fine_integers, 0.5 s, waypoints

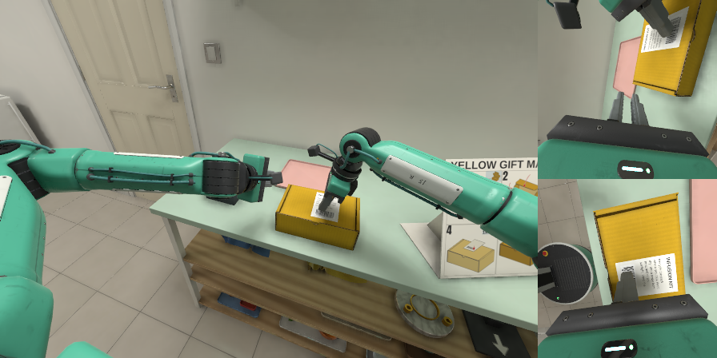R 636 53 106, 0 26 -97, 100 2 0, 0. L 620 200 177, 84 -24 -49, -51 -1 -86, 14. Base. Head 21 34. Camera 137 32 528, 77 29 -57, 35 -94 0
63625,5321,10636,-20536,-21045,-2760,0,61977,20038,17721,-15404,17467,-11421,1417,0,0,0,3585,5999

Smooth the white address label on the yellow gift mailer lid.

63253,5362,9221,-20515,-21034,-2724,0,62045,20050,17647,-15393,17476,-11402,1417,1,-2,-1,3580,5999
